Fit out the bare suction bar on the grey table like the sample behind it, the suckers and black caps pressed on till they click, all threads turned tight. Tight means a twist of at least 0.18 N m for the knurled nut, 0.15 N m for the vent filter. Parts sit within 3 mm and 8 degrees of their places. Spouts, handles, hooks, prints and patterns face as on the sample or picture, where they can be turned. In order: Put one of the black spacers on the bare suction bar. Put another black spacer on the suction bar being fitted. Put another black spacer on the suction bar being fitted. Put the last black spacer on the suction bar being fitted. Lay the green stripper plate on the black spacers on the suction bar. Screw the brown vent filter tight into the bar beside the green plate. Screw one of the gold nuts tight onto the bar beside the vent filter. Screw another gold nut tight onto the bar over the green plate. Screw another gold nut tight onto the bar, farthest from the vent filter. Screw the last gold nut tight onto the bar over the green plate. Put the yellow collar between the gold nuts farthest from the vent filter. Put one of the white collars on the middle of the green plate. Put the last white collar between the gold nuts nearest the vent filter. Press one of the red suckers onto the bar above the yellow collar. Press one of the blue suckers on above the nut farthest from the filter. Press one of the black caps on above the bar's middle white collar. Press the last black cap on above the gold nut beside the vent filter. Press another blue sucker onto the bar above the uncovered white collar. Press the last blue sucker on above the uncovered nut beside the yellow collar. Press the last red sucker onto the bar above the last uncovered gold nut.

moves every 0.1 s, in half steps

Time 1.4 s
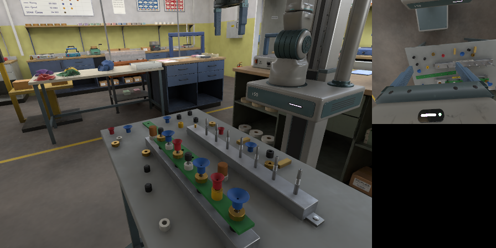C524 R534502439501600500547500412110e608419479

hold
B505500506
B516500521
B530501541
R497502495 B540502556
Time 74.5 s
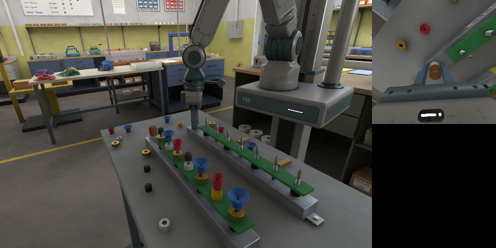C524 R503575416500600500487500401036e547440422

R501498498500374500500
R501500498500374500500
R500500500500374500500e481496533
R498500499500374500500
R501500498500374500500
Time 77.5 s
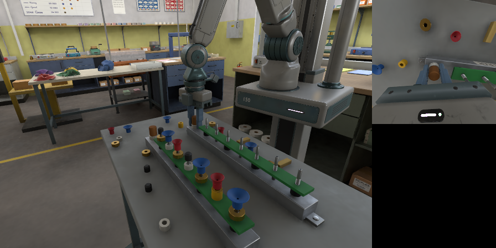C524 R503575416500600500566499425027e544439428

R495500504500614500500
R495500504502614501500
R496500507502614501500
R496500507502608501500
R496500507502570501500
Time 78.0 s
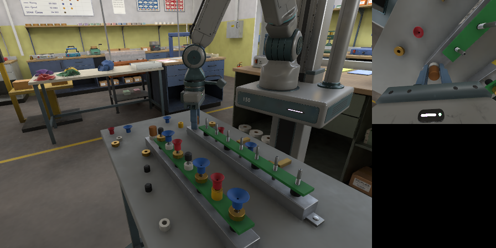C524 R503575416500600499473499404027e549441419

R498500508502530501500
R500500504
hold
hold
R500500504501508498500
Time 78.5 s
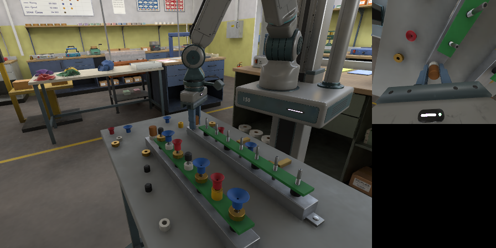C524 R503575416500600500452500412026e550441417

R500500504501516498500
R500500504500514500500
hold
R500500504502502501500
hold
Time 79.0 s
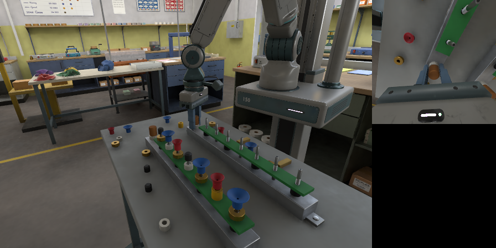C524 R503575416500600499445500416026e550442416

hold
R500500504501510498500
R500500504501518498500
R500500504500514500500
hold
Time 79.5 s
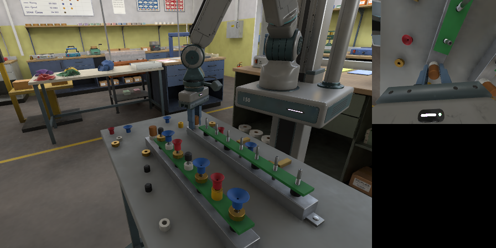C524 R503575416500600499439500421027e550442416

hold
R500500504502502501510
hold
hold
hold
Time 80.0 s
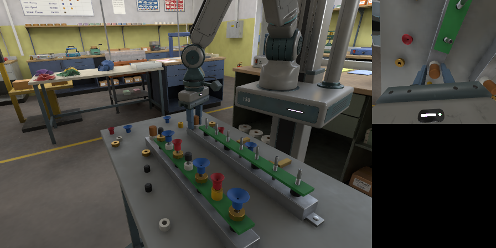C524 R503574416500600500438500422037e551442415

R503498499
R503486499
R500470500
R500450500
R499440502500498500500
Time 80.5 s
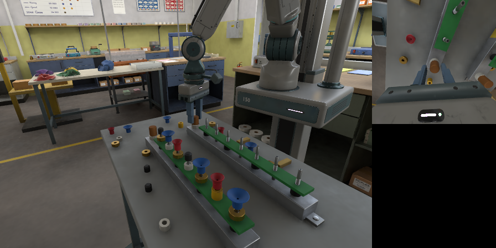C524 R503567416500600500438500422037e555439417

R505454507500486500500
R514480516501468498500
R530496533501438498500
R541500546500412500500
R550502555498398499500
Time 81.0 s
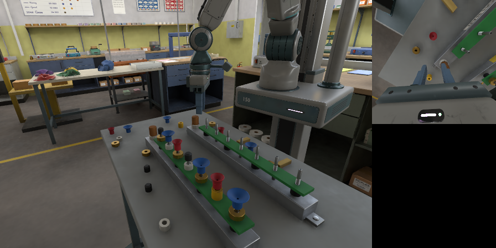C524 R510563424500600500482500402037e558432427

R551508553501394498500
R549526550501398498500
R544542545500408500500
R528542533500438500500
R514530516500468500500
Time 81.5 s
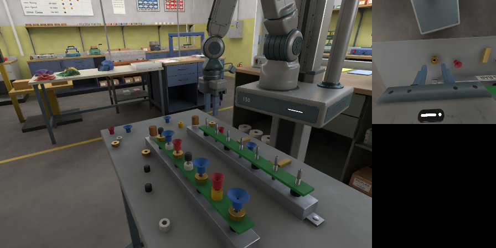C524 R520571435500600500552500415037e553430439

R507516504500488500500
hold
hold
hold
hold
R500510500
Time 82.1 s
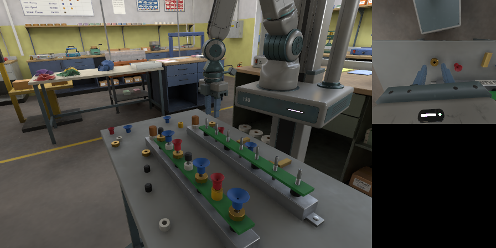C524 R520572435500600500555500416037e551431439

R501520498
R501532498
R501538498
R500538500
R500530500
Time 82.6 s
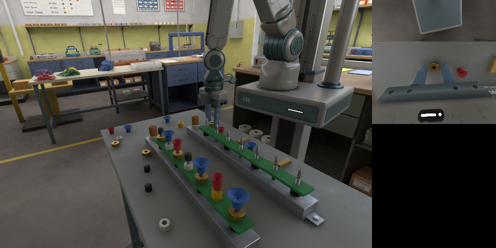C524 R521580434500600500555500416037e542436438

R500518500
R500508500
hold
hold
R502500501500500500483
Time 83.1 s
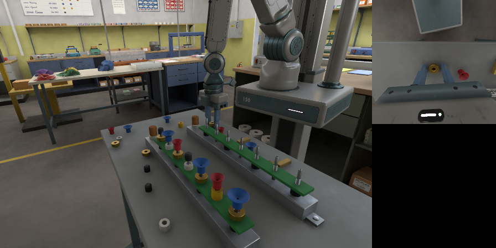C524 R521582434500600500555500416034e540438438

hold
R500500500
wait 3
R500484496500490500500
R497464487500474500500
R494430472500440500500e575458498
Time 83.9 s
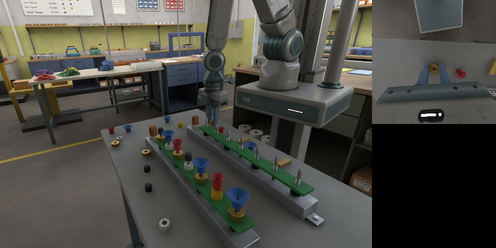C524 R520579433500600500561500421025e543436438

R491404457500410500500
R489390447500392500500
R486398448500388500500
R486430448500386500500
R487464446500386500500
